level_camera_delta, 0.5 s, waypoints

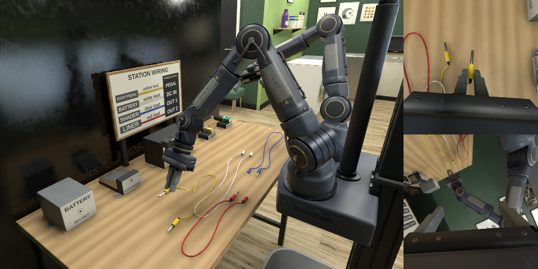R 194 231 1065, -40 31 -86, 79 -36 -50, 110. L -109 492 708, -30 89 -35, -75 0 66, 12. Base. Camera 1398, 0 39 92, 100 1 0

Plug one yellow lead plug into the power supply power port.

R500500500500500500500 L514489591501566500488 B500500500
